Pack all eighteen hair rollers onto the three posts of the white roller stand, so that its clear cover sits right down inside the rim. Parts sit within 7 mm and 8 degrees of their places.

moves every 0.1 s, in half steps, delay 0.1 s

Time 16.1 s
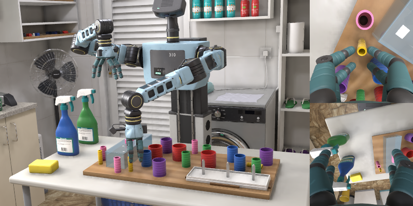C512 R444564699500600500585500447112t519434631i519566631m481566631r481434631e406530761 L478630604500600500486500599020t519518631i519481631m481481631r481519631e538556649

Lt500495500i500505500m500505500r500495500
L503494503t500500499i500499500m500505500r500495500
L503480501t500501500m500505500r500495500
L504460501i500500499m500505500r500495500
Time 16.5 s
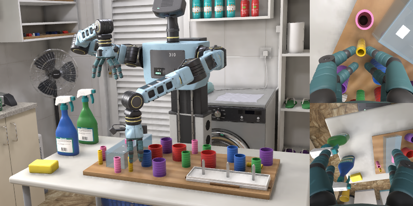C512 R444564699500600500585500447112t519434631i519566631m481566631r481434631e406530761 L478630605500600500486500599015t519515631i519484632m481487631r481514631e538556648

L515428499500490500500m500505500r500495500
L530404496500480500500m500505500r500495500e540438482
L560394490500472500500m500505500r500495500e567426475
L586400481502468499500t500497499i500503499m500502499r500498499
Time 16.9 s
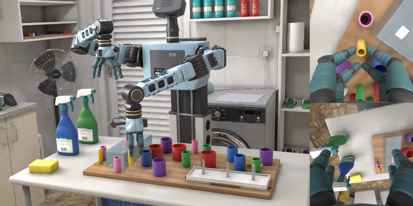C512 R444564699500600500585500447112t519434631i519566631m481566631r481434631e406530761 L479622604500600500482500598016t519516631i519483631m481492631r481508631e542551647

L614422474502466499500t500492497i500509497m500508496r500492496
L631444468502464499500t500489495i500515494m500514492r500486492
L642466464502464499500t500489496i500517494m500515492r500485492
L645482461502466499500
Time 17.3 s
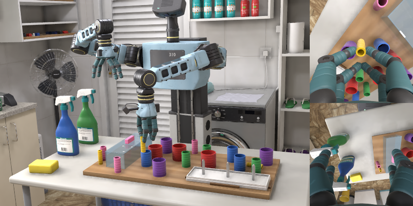C512 R444564699500600500585500447112t519434631i519566631m481566631r481434631e406530761 L493609600500600499466501594013t519513630i519484630m481494630r481506630e557540642

L647492460502466499500t500491497
L647498460502466499500
L647498460502464499500i500516493
L645498461502464499500
